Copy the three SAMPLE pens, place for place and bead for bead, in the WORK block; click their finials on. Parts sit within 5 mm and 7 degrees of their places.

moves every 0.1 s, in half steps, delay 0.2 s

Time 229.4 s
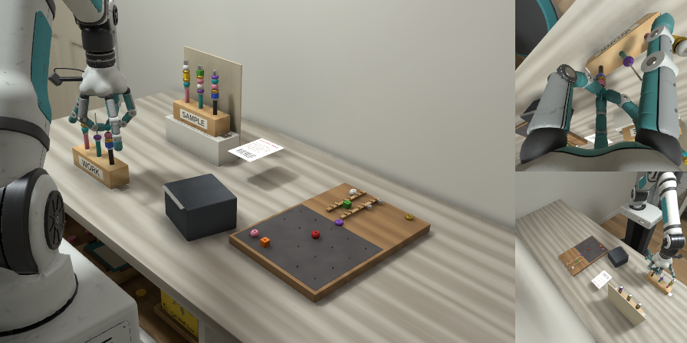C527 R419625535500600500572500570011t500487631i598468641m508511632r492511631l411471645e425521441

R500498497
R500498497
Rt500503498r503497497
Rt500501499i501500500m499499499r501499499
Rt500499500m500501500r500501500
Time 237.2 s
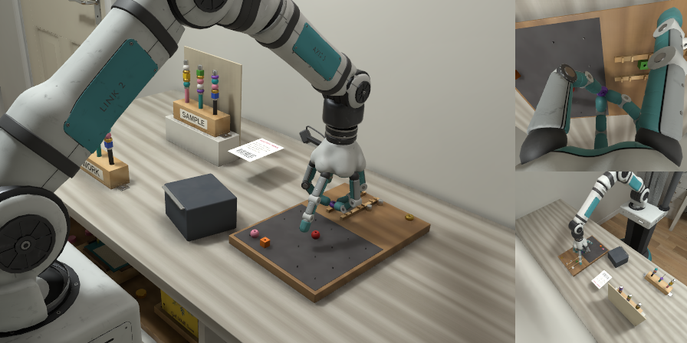C527 R537637489501600500596500471013t500486631i600468639m509512632r492512631l400467639e471523425

R388446539500472500500t500504498m496496496l507502504
R386452540500472500500i496501502m496495496r503496497l506502503
R385456539500470503500i495501502
R385460539500468503500i496501502
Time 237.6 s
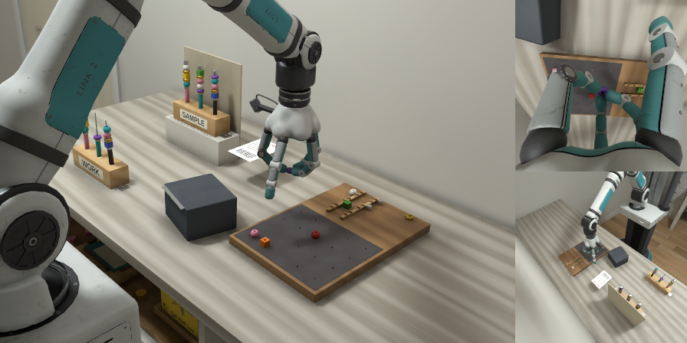C527 R512625498501600500600499492013t500487631i594470643m509512632r492512632l408470643e457514424

R383464540501470502500
R383468542501470502500
R382472541498468501500
R382476541498468501500
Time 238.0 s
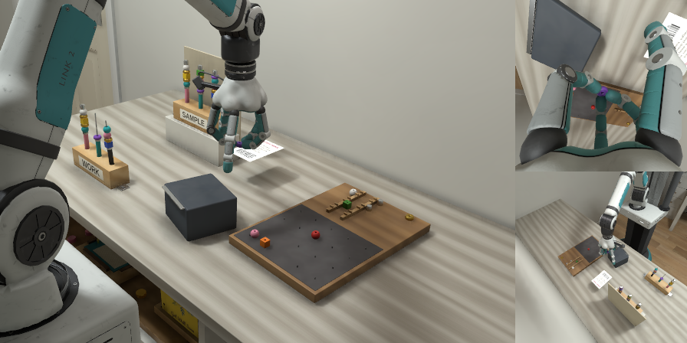C527 R483616509501600500598499519013t500487631i590471645m509512632r492511632l411471645e446510423

R382480541501470502500t500503498r503497497
R380484542501470502500t500504498
R379488540501468502500m495495495r504496497
R380496542501468502500
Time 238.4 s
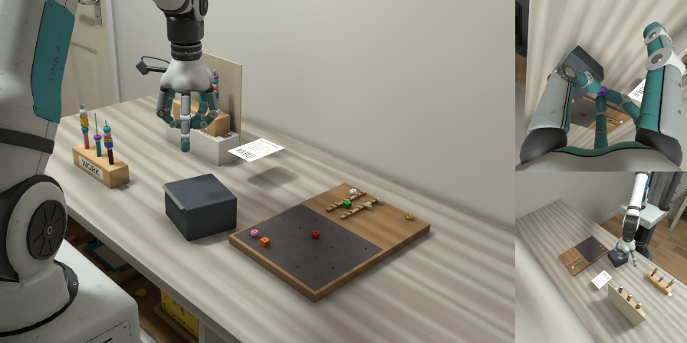C527 R456612519501600500591499542013t500487631i590471645m509512632r492512632l411471645e437510426

R382502541501468502500
R389512538500470503500
R403518533501476502500
R429518524500482500500
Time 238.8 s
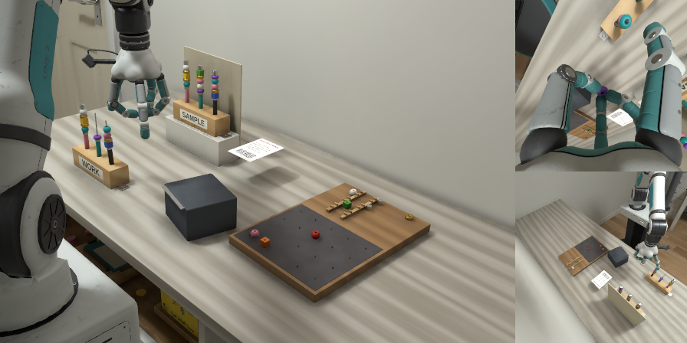C527 R430613528501600500578500563012t500487632i589471645m509512632r492511632l411471645e429514433

R453512514500488500500
R478506504
hold
R500498497501500502500
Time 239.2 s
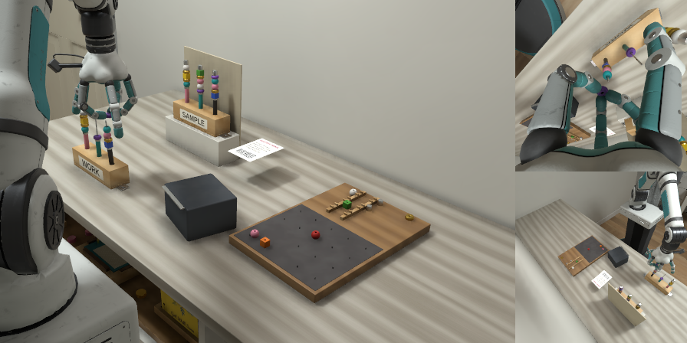C527 R419616533501600499572500570012t500487632i589471645m509512632r492511632l411471645e425518437

hold
hold
R500500500
R498504504
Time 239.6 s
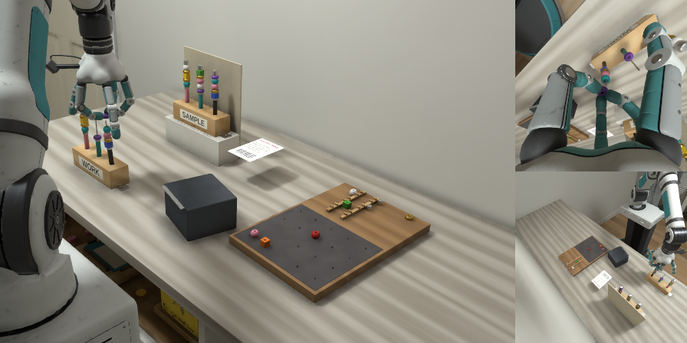C527 R419616533500600500571500570012t500487632i589471645m509512632r492511632l411471645e425518437

R496506505
R498506504
R500506500
R500506497
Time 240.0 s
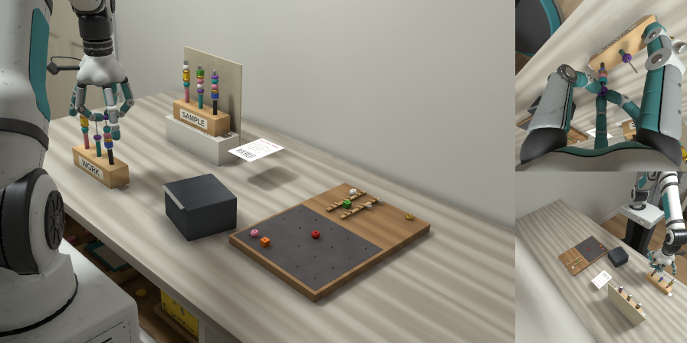C527 R418618534500600500571500570012t500487632i589471645m509512632r492512632l411471645e424519439

R500508497
R502508499
R502508499
R500508497t500502499i499501500m496496496r503497496
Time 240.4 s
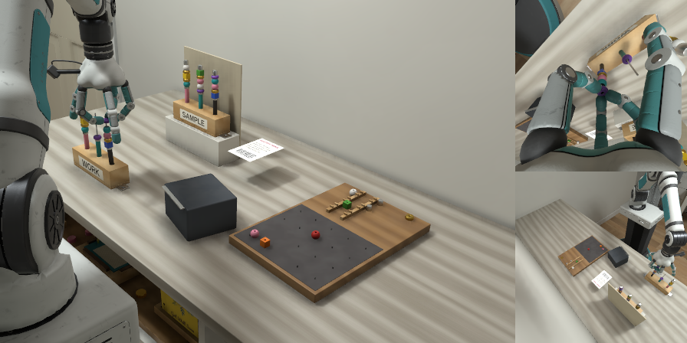C527 R419620534500600500572500570012t500487632i589471645m509512632r492511632l411471645e424520439

R499494496t500501500r503497497
hold
R500494497t500502499
hold
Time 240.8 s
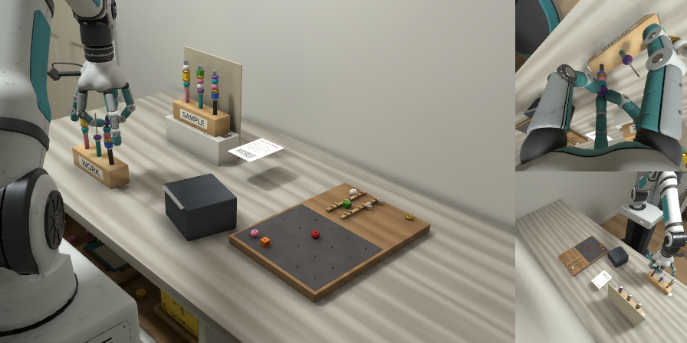C527 R418620534500600500572500570013t500486633i588471645m508512632r492511632l411471645e424520439

hold
hold
hold
R499502496
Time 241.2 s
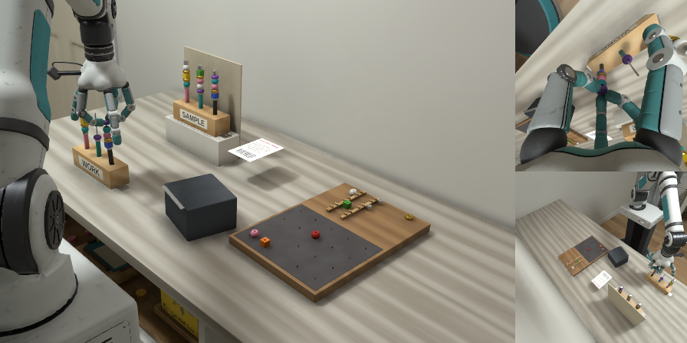C527 R419620534500600500572500570013t500486633i588471645m508512632r492511632l411471645e424520439

R498508497
hold
hold
Rt500504497m497496497r502497497
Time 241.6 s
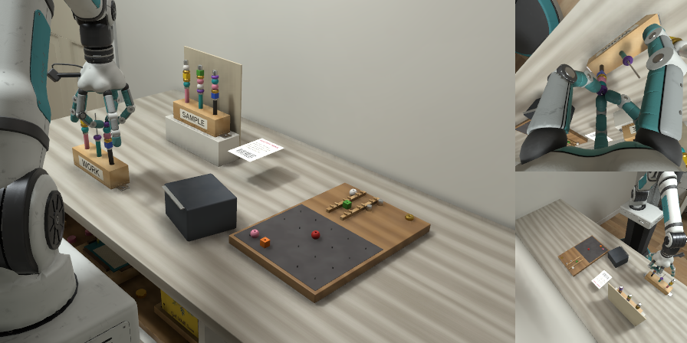C527 R418621534500600500572500570013t500486633i588471645m508512632r492511632l411471645e424520440

hold
Rt500503498m498497498r502498498
Rt500501500m499499499r501499499
Rt500499501m501500500r499500500
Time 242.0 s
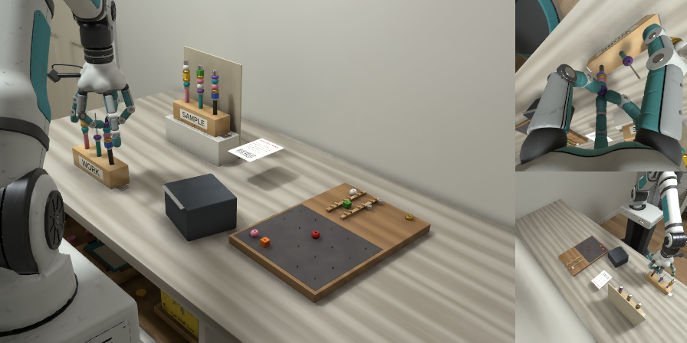C527 R418621534500600500572500570013t500486632i588471645m508512632r492511632l411471645e424520440

Rm501501500r499501500
Rt500498500
Rm501501500r499502500
Rt500496499i503499499m502503500r498503500l497499499
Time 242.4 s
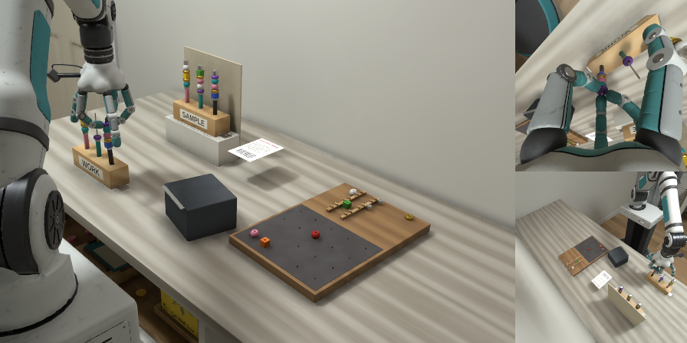C527 R418621534500600500572500570015t500484633i588471645m509513632r491512632l411471645e424520440

Ri513496493m502502500l489496494
Rt500498500i516495491r498502501l484495491
Rl485495490
Ri511496492l488497491
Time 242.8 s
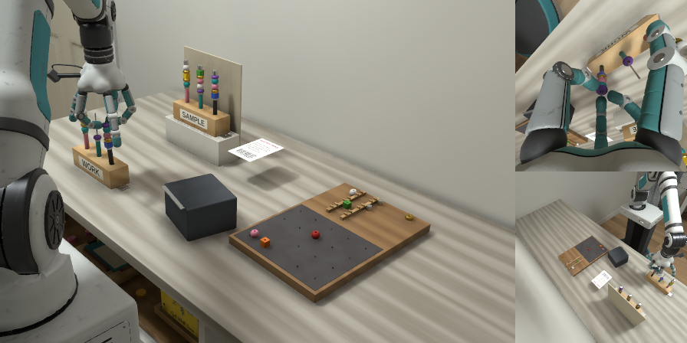C527 R418622534500600500572500570021t500481633i601468639m511515632r489515632l398467638e424520440

Ri509497492l495499496
Ri508497494m500500501
Rl496499497
Rl496499496
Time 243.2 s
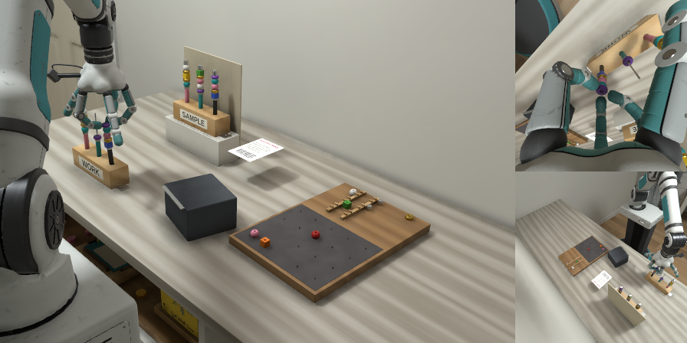C527 R418622534500600500572500570022t500481633i611464630m511515632r489515633l392465633e424520440

R500494497l496499496
R500480497
R506462498l498499498
R531456502
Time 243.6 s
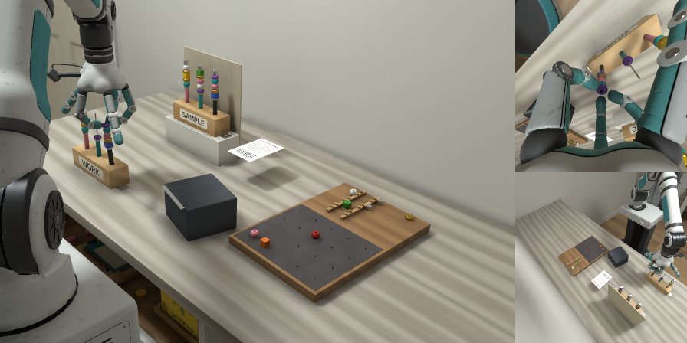C527 R418619534500600500571500570022t500481633i612463629m511515633r489515633l391465633e424520439

R562462504500498500500
R592482505500496500500l496499496
R613500507500494500500
R621510504500494500500
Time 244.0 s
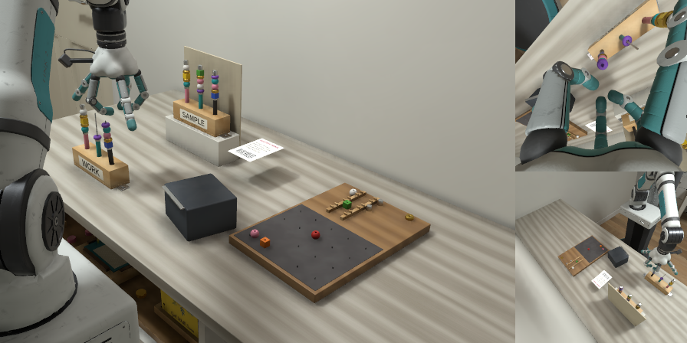C527 R434613536500600500570500571022t500481633i612463629m511515633r489515633l391465633e429519438

R622512501500496500500l498499498
R621514497502496499500
R620516492502494499500
R619518491502494499500l496499496
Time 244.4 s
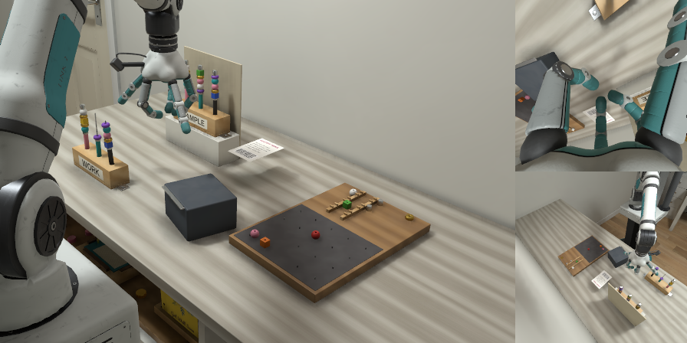C527 R458616536500600500567500574022t500481633i612463629m511515633r489515633l391465633e440522441

R619520488499496498500
R618520486499496498500
R619522484502494499500l498499498
R618524479502494499500
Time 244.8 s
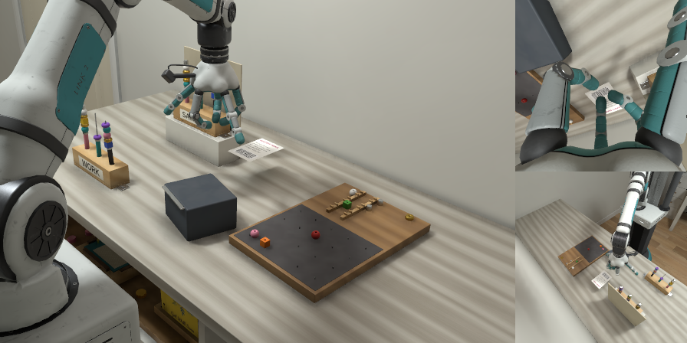C527 R485621534500600499565501576022t500481633i612463629m511515633r489515633l391465633e451527443

R616526476502496499500
R615526474502496499500l496499496
R616528473500494500500
R615530469
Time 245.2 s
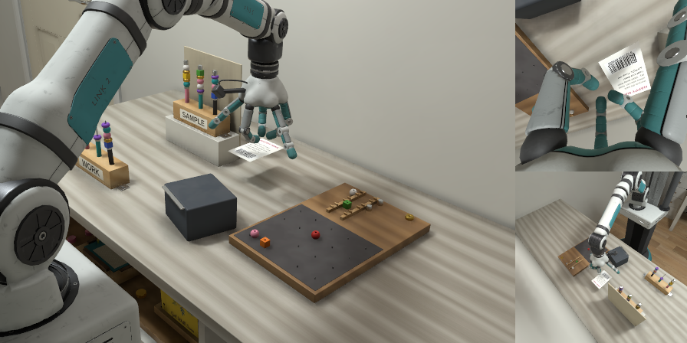C527 R511627529500600500561500579022t500481633i612463629m511515633r489515633l391465633e463535444

R613532465500496497500
R611532462500494497500
R607534460502494499500
R598534462502496499500
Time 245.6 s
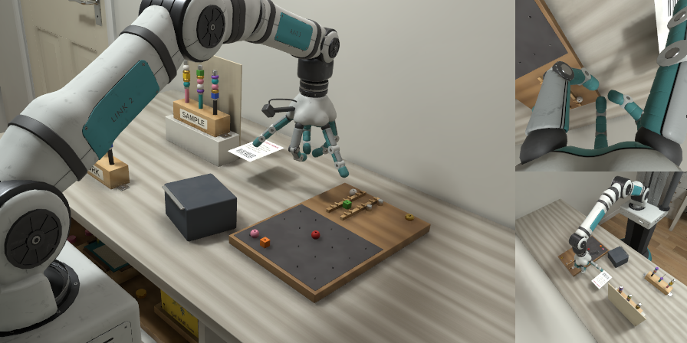C527 R536634522500600500558500582022t500481633i612463629m511515633r489515633l391465633e476546444

R584532466
R562524473499498498500
R540516481
R519506489
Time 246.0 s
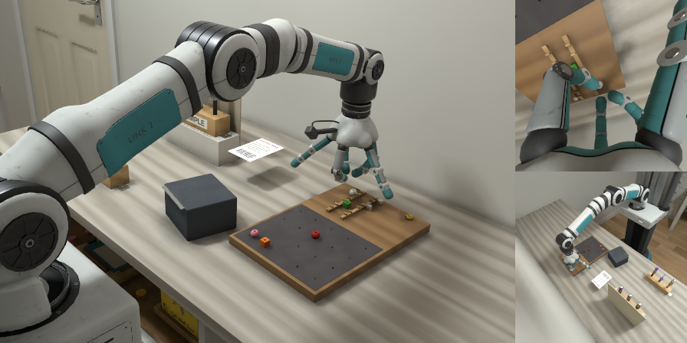C527 R555642515500600500556500583022t500481633i612463629m511515633r489515633l391465633e486559442

hold
R499498498
hold
Rt500502500m499498500r501499500l496498496
R498504501t500505500m497496500r503496500
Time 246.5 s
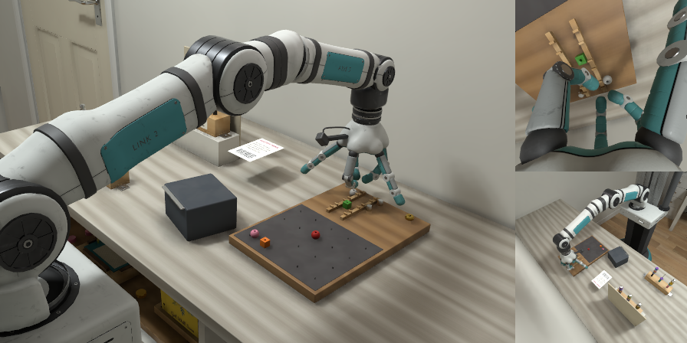C527 R558643514500600500556500583022t500481633i612463629m511515633r489515633l391465633e488561442

R498508504t500505500m497495500
R496512505t500505500m497495500r503496500
R497510507t500501499m499499499r500499499
R497512507t500505497i498501502m497497497r503496497l499500499
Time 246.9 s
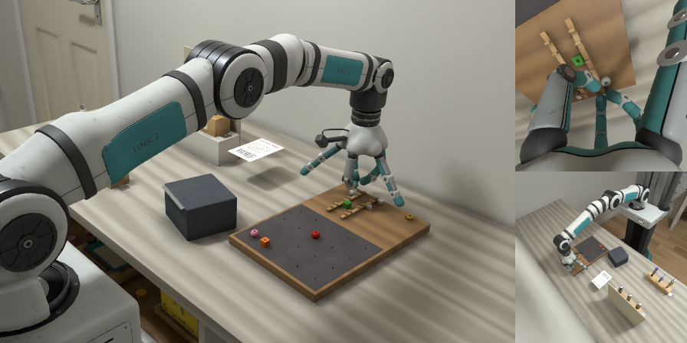C527 R557645515500600500556500583012t500486633i612463629m508511633r492511633l390464632e488564443

R497514502t500502500i501500500m499498500r501499500l497499497
R498514501t500501499m499499499r501499499l498499498
R499514498t500504497i497501503m496495497r503496497l499500499
R499510498t500500501i499500500m499500500r501500501l497499497
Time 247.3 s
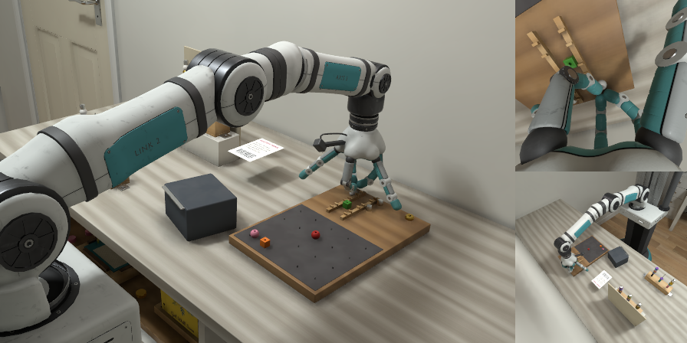C527 R557648517500600500556500583007t500489632i613463629m507509632r493510632l390464632e488567444

Rt500500501m499499500r501500500l498499498
R492500503t500499501i500500499m499500499r501500500l499500499
R487502509t500501500i499500500m498498498r502499499l501500501
R484502512i499500501m497498498l503501502
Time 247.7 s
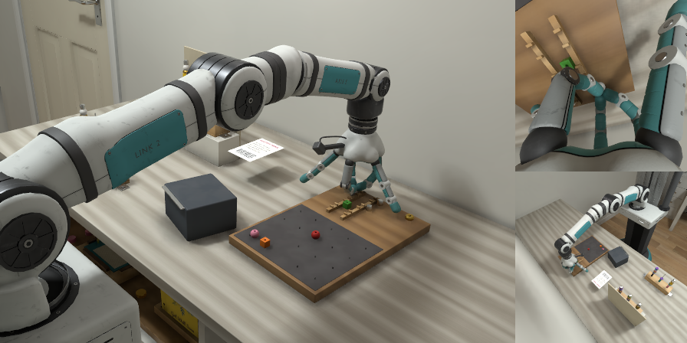C527 R557649518500600500556500583004t500491630i608465633m507508632r493508631l390464632e488568444

R487500509i499500501l503501503
R492500506m498499499
R496498501l504502503
R498490497l503501502
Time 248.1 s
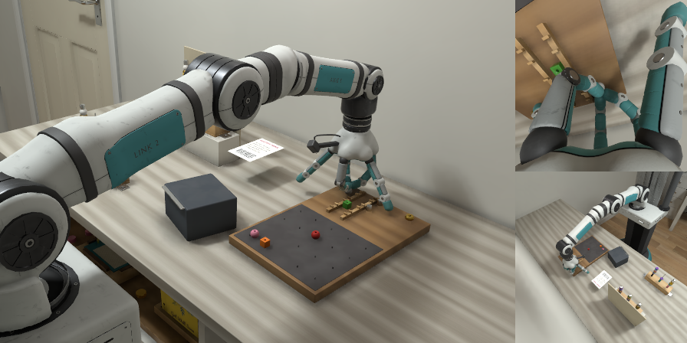C527 R554649520500600500556500583002t500493629i606465636m506507631r493507631l393465635e487569446

R499482496i499501501m498499499l503501502
R499478496t500497503i504499496m500502501r501501502l491497492
R498482497
R499488498
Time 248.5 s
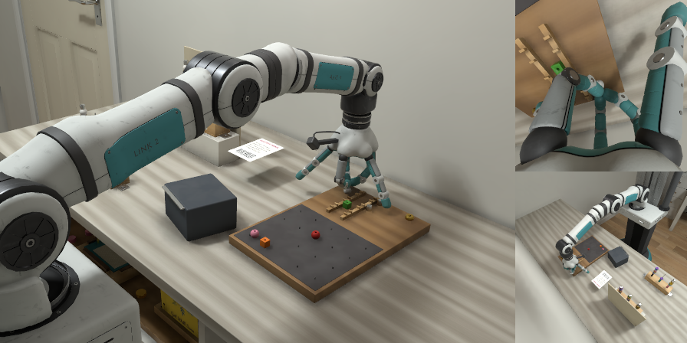C527 R554647520500600500556500583002t500492630i606466636m506507632r493507631l396466636e486567445

hold
R499498496i505498496
hold
hold
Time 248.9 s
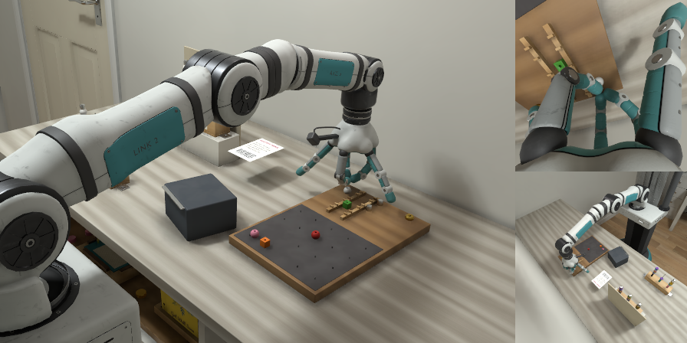C527 R554646520500600500556500583006t500490632i606465635m507508633r493508633l388464629e486567445

R500486493t500499500i504499497m499501500r500501499
R502474489500502500500t500496500i504499496m501504500r498504499
R503478480500504500500t500492500m503506500r496506500
R502492476501504502500m504506500r496506500
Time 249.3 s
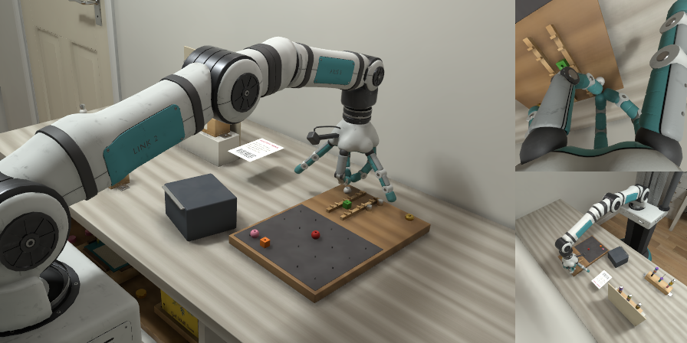C527 R554643519500600500556500583008t500488632i610464632m507509633r493509633l388464629e486565445

R502498482503504500500t500495500
hold
hold
hold
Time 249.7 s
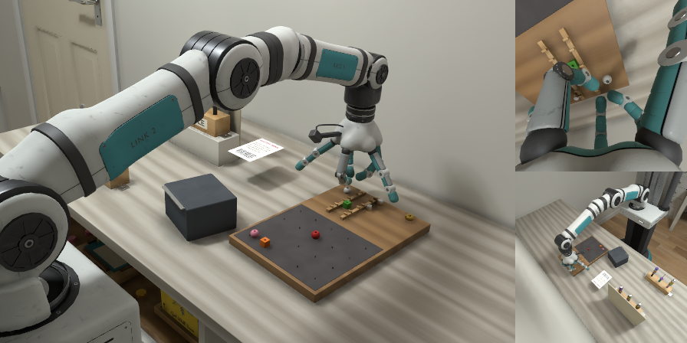C527 R555642516500600501558499581021t500481632i612463629m511515633r489515633l388464629e486559443

R498510504
R495522511
R495528511
R497526507
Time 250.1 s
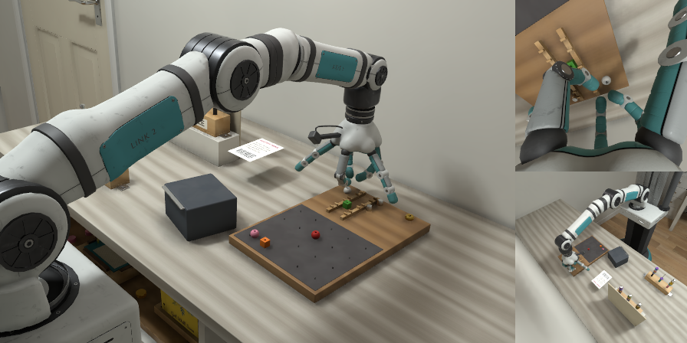C527 R554646518500600500558500581022t500481632i612463629m511515633r489515633l388464629e486562444

R498522501
R499518498500500500500
R499510498
hold
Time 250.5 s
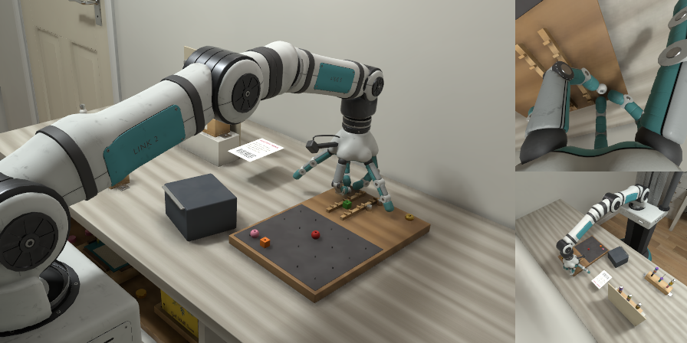C527 R554650519500600500559500581022t500481632i612463629m511515633r489515633l388464629e487567445

R499498496
hold
Rt500502500m499498500r501499500
Rt500505500m497496500r503496500
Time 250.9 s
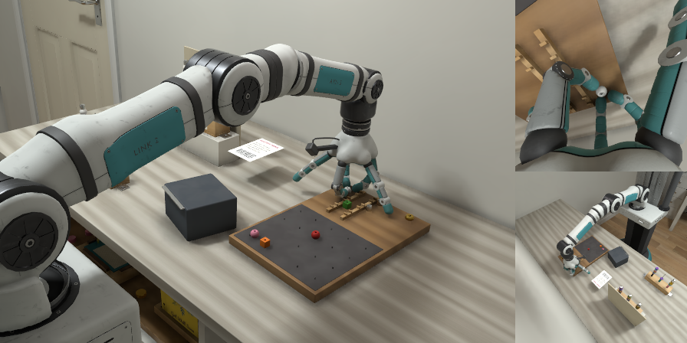C527 R554651519500600500558500581022t500481632i612463629m511515633r489515633l388464629e487567445

Rm497496500
Rt500505500m497496500r503496500
Rt500502498i499500501m498498498r501498498l501500501
Rt500504497i496501504m497496497r502497497l503501503
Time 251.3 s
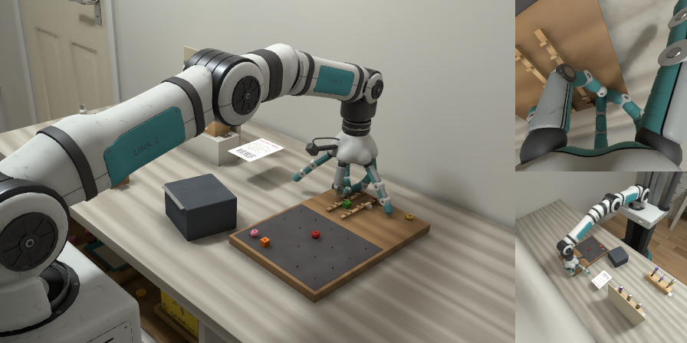C527 R554651519500600500558500581014t500485633i612463629m509512633r491512633l388464629e487567445

R499496498t500505495i494502505m496495495r503496496l506502505
R499480498i494502505l506502505
R495460496t500506496i494502505m496495496r504496497l506502505
R472440495i494502505m497495496l506502505
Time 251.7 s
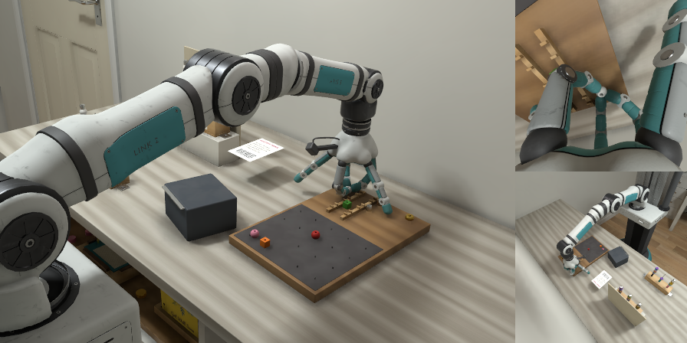C527 R554648519500600500558500581012t500486631i606465634m508511632r492511632l393465634e486566445

R445430495i494502504r503496497l506502504
R416428496i494502504l506502504
R396434496i494502504m496495496l506502504
R386440499498502501500i493502504l507502504
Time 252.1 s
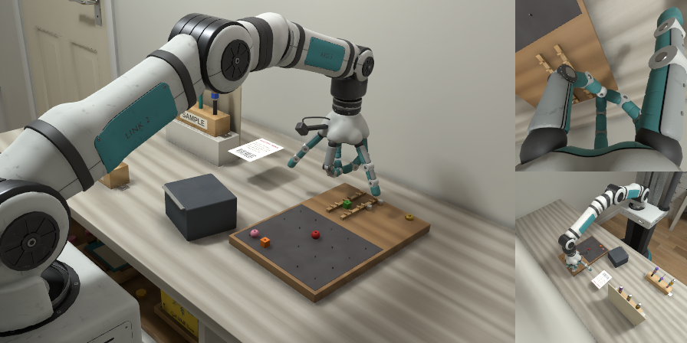C527 R540634519500600501558499581011t500487632i600467640m508511632r492511632l400468639e479547442

R384448500l507502504
R381454502498502501500l507502504
R377456504i496502502l506502503
R378460509501502502500
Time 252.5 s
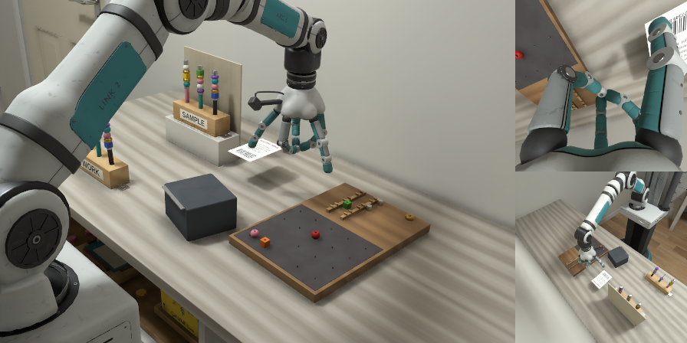C527 R513623520501600500560500580011t500487632i594469643m508511632r492511632l408470644e464529438

R379464510i496502502
R378468512498502501500
R377470514498502501500
R377472517
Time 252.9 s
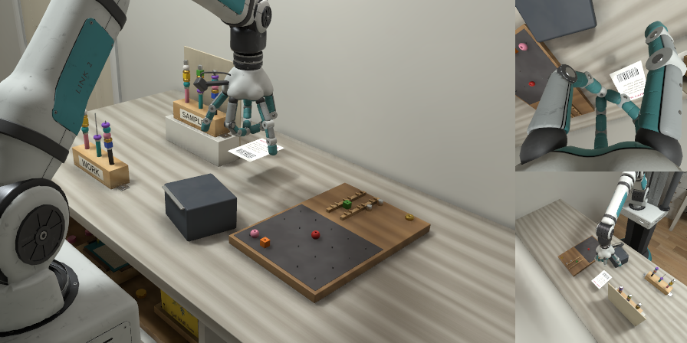C527 R489617523501600500561499579011t500487632i590471645m508511632r492511632l411471645e451519434

R377476517501502502500
R376480520
R377484524
R377486527498502501500
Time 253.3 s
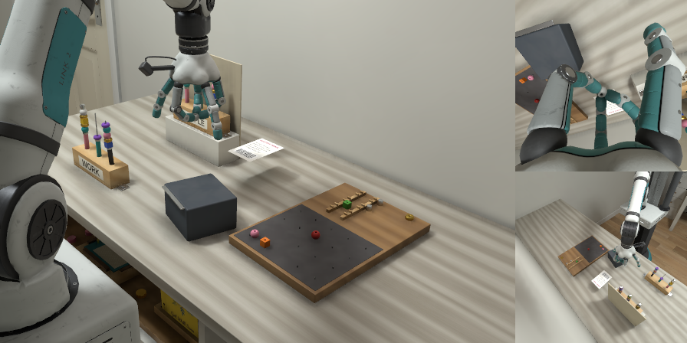C527 R462612527501600500562499579011t500487632i589471645m508511632r492511632l411471645e440516433

R377492527
R378498529501502502500
R380504532
R390512532
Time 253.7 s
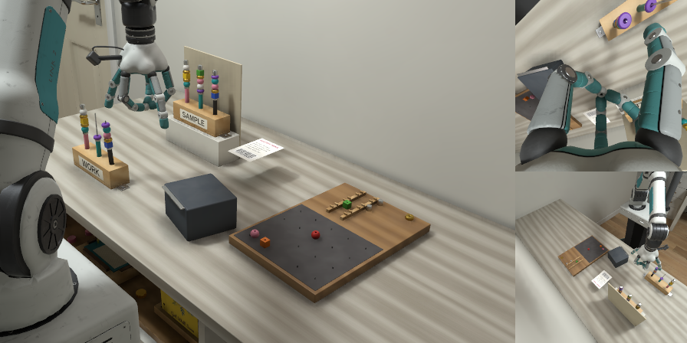C527 R434610534501600500563500578011t500487632i589471645m508511632r492511632l411471645e430518437

R405518529501502502500
R429516521
R453512514
R479504505
